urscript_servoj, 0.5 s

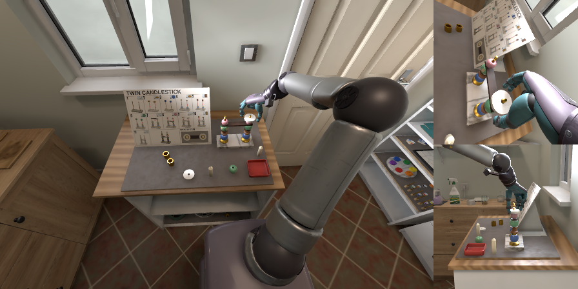R joints 38 39 31 81 19 51 -79, 609 -55 207, 0 0 -100, 60 80 0, 66, tips 15 6 125, 24 87 126, 7 87 126, -10 40 66, -21 39 59. Torso joints 704. Base. Head -4 52. Camera 18 147 753, 62 -4 -78, -7 -100 0
servoj([0.6620, 0.6836, 0.5465, 1.4205, 0.3382, 0.8883, -1.3799])
rq_move(80)
set_thumb([0.015, 0.006, 0.125])
set_index([0.024, 0.087, 0.126])
set_middle([0.007, 0.087, 0.126])
set_ring([-0.010, 0.040, 0.066])
set_little([-0.021, 0.039, 0.059])
set_torso([0.704])
set_base([0.000, 0.000, 0.0000])
set_head([-0.0712, 0.9006])

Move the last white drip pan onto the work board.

servoj([0.6626, 0.6893, 0.5470, 1.4246, 0.3381, 0.8788, -1.3854])
rq_move(167)
set_thumb([0.016, 0.028, 0.122])
set_index([0.023, 0.069, 0.124])
set_middle([0.006, 0.069, 0.123])
set_ring([-0.010, 0.040, 0.064])
set_little([-0.021, 0.039, 0.057])
